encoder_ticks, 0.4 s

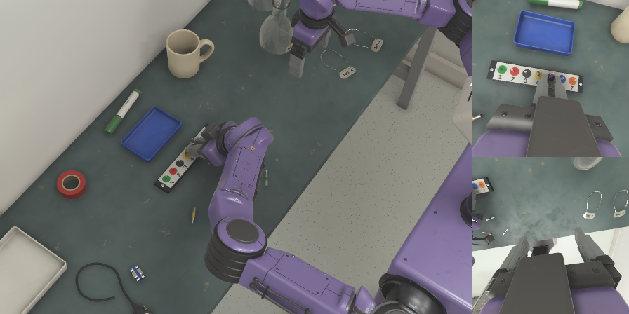R joints 87 50 110 95 38 137 172, 526 -250 195, 0 0 -100, 0 -100 0, 94. L joints 95 10 64 81 -107 -67 107, 642 0 29, 65 0 -76, 0 -100 0, 14. Torso joints 690. Camera 67 748 1546, 28 -44 -86, -82 -57 3
3035,2621,3298,3131,2475,3609,4010,94,3133,2165,2772,2964,835,1285,3270,14,690

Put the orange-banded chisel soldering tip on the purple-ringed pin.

3035,2622,3298,3132,2475,3609,4010,94,3172,2185,2779,3021,865,1251,3292,14,690
